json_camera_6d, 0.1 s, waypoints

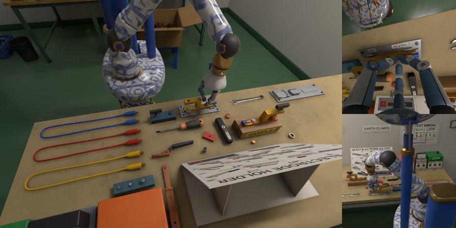R 163 -62 725, -9 64 77, 87 42 -25, 10, tips 0 -13 147, 11 6 147, -11 7 147. Base. Camera 583, 1 -62 -78
{"arm": {"position": [0.163, -0.062, 0.725], "rotation": [0.481, -0.645, 0.594, 0.872, 0.423, -0.246], "gripper": 0.010, "thumb": [0.000, -0.013, 0.147], "index": [0.011, 0.006, 0.147], "middle": [-0.011, 0.007, 0.147]}, "base": [0.000, 0.000, 0.000]}

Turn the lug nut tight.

{"arm": {"position": [0.163, -0.058, 0.730], "rotation": [0.257, -0.723, 0.641, 0.960, 0.267, -0.083], "gripper": 0.000, "thumb": [0.000, -0.007, 0.147], "index": [0.005, 0.003, 0.147], "middle": [-0.006, 0.004, 0.147]}, "base": [0.000, 0.000, 0.001]}
